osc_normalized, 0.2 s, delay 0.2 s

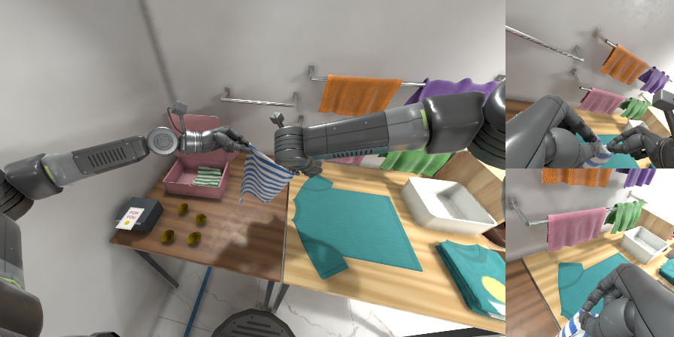R 516 -69 1040, 33 20 -92, 49 -87 -1, 0, tips 16 40 122, 16 55 123, 7 45 63, -10 43 56, -22 42 51. L 488 84 1131, -12 -92 -36, -99 13 0, 0, tips 13 -41 125, 17 -52 126, 6 -45 63, -10 -43 56, -22 -41 51. Base. Head 8 42. Camera 82 13 1435, 72 10 -68, 14 -99 0

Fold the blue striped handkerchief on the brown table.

[-0.018, 0.054, -0.059, 0.064, -0.088, 0.136, 1.00, 0.000, 0.000, 0.000, 0.000, 0.000, 0.000, 0.000, 0.000, 0.000, 0.000, 0.000, 0.000, 0.000, 0.000, 0.000, 0.016, 0.013, 0.001, 0.128, -0.015, 0.015, 1.00, 0.000, 0.000, 0.000, 0.000, 0.000, 0.000, 0.000, 0.000, 0.000, 0.000, 0.000, 0.000, 0.000, 0.000, 0.000, 0.000, 0.000, 0.000, 0.000, 0.000]
